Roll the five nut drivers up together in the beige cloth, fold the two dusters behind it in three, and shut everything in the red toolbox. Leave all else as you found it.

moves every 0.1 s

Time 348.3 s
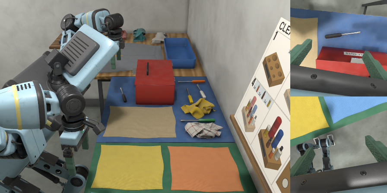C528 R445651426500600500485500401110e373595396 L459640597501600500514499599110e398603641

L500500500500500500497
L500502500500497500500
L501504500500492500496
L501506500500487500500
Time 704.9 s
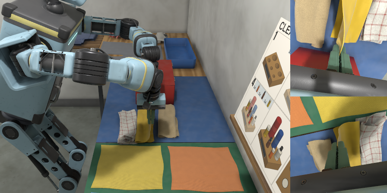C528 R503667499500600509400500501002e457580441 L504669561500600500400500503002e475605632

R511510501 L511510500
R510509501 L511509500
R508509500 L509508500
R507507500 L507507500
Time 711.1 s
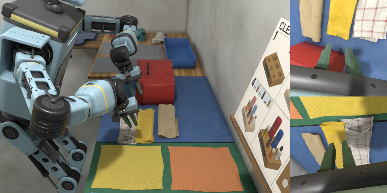C528 R484670498532592524406533501015e430606419 L488664562537593498408537512029e474604639

L493481504505515503509
L493480504506516503500
L493479505506517504508
L493481507506517504500
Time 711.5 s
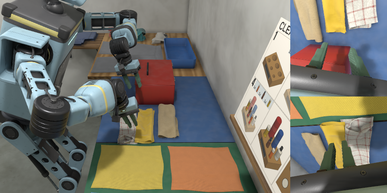C528 R484670498532592524406533501015e430606419 L485656564531595498412530537046e474596641

L493483508506517503508
L493486509505517503500
L493489511505517503508
L494491512505518502500e495487512
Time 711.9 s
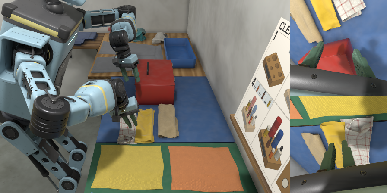C528 R484670498532592524406533501015e430606419 L482650568527596498424523561062e472591645

L494493513505518502507
L494494514505517502500
L494497516505517502508
L495498516505518501500
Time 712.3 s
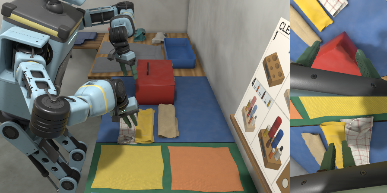C528 R484670498532592524406533501015e430605419 L480648575524597499442516580077e470587651

L494499517504518501507
L494500518504518501500
L495502518504518501507
L495502518504518501500
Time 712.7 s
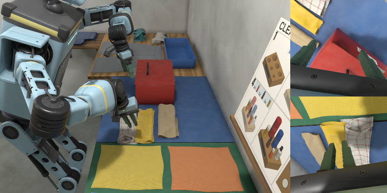C528 R484670498532592524406533501015e430605419 L477648582522597498466509593091e466587659

L495502518504517500506
L495501517504516500500
L496501516504515501505
L496501514504514501500e492496511
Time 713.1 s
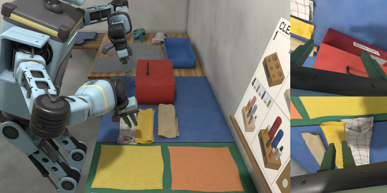C528 R484670498532592524406533501015e430605419 L475649590521598499489503599102e462586666

L497501512503512501503e492496511
L497501509502509500500
L498501507502507500500
hold
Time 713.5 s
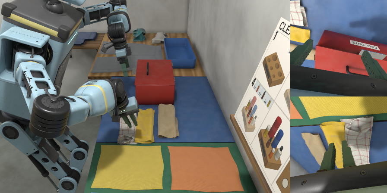C528 R484670498532592524406533501015e430605419 L474649593521598500502500600105e459586669

L500500502
L500500500500500500500
L500500500
hold
B501504500
B502511500
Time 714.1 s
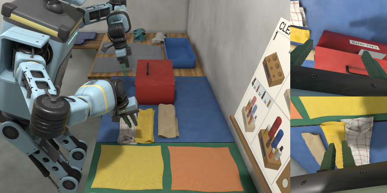C528 R484670498532592524406533501015e430606419 L474649594521598500502500600105e459586670

B503519499
B505525499
B506530499
B506532499
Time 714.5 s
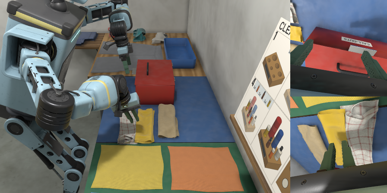C528 R485670507532592524406533501015e432605429 L476649602521598500502500600105e461586680

B506533499
B505530499
B505526499
B504520499
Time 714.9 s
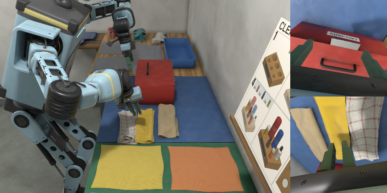C528 R488670521532592524406533501015e434606442 L479649617521598499502500600105e464586693

B502513500
hold
hold
hold
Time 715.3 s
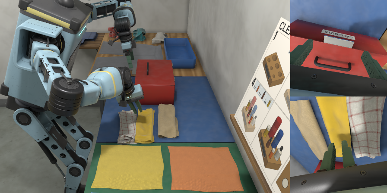C528 R489670525532592524406533501015e435606445 L479649620521598499502500600105e464586696

hold
hold
hold
hold
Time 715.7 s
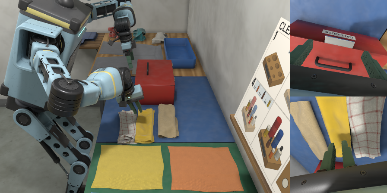C528 R489670524532592524406533501015e435606445 L480649620521598500502500600105e464586696

hold
L502506501500500499497
L503512503500500499495
L503517504500500498500
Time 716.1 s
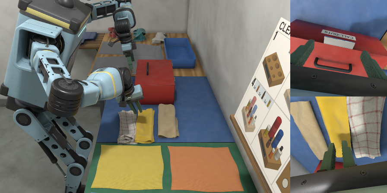C528 R489670524532592524406533501015e435606445 L480652620521598500502500600100e464587696

L504518503500500498497
L504518502
L503516502500500499500
L502514501
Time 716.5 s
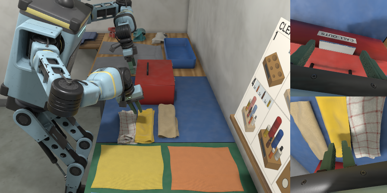C528 R489670524532592524406533501015e435606445 L482659621524597500502500600097e464592697

L501511500
L500506499
L500502500500500500497
hold
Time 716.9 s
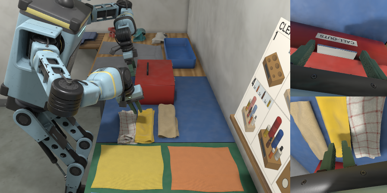C528 R489670524532592524406533501015e435606445 L482662621524597500502500600097e464594696

hold
hold
hold
L500500498500500500494
L500500496500500500487
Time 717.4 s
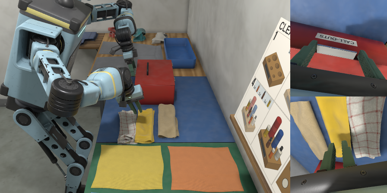C528 R489670524532592524406533501015e435606445 L482662621524597500502500600088e464594696

hold
hold
L500500500500500500489
hold
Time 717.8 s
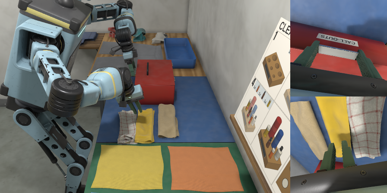C528 R489670524532592524406533501015e435606445 L482662620524597500502499600080e465594696

hold
hold
L500500499499500500490
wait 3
L500498499
L500497499499500501500
L500495499499500502500
L500494499499500503500
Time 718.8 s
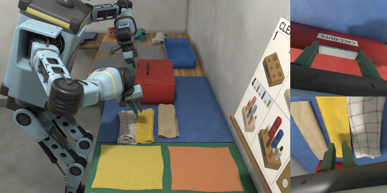C528 R489670524532592524406533501015e435606445 L482662620523597500502499600080e465593696

L501492499500500504500
L501491499500500504500
L501491499500500504500
L501491499500500504500
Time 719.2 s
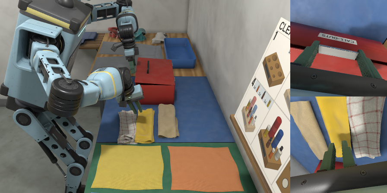C528 R489670524532592524406533501015e435606445 L482658620516599500502499600080e465591696

L501490499500500504500
L502491499500500504500e501492498
L501494499
hold
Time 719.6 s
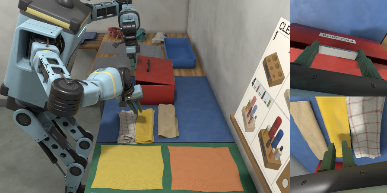C528 R489670524532592524406533501015e435606445 L482655620510599500502500600080e465589695

hold
hold
L502493499500500502500
L503488499500500504500
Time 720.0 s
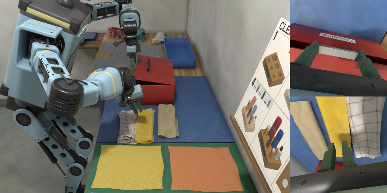C528 R489670524532592524406533501015e435606445 L482654620508600500502500600080e465588695

L504484499500500503500
L505482499500500502500
L507479499500500502500
L508478499500500503500
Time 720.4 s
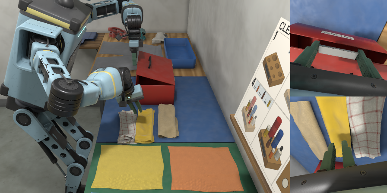C528 R489670524532592524406533501015e435606445 L484646620501600500502500600080e465585695

L510478499500501503500
L511478499500501502500
L512479499500500502500e501488496
L513480499500501502500
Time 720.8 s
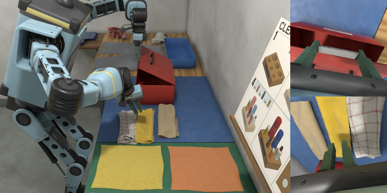C528 R489670524532592524406533501015e435606445 L488637620495600501502500600080e466581693

L514481499500500501500
L515481499500500500500
L516481499
L517482499500500499500
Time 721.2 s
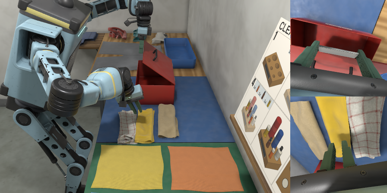C528 R489670524532592524406533501015e435606445 L492630620492600501502500600080e467578691

L518483499500500500500
L518484499
L518486499
L517488499500500499500
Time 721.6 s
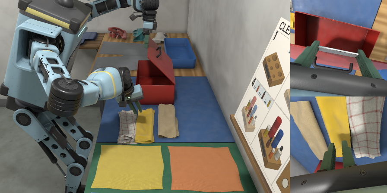C528 R489670524532592524406533501015e435605445 L498623620491600501502500600080e468575687

L517489499
L516490499500500500500
L514493499
L511495499
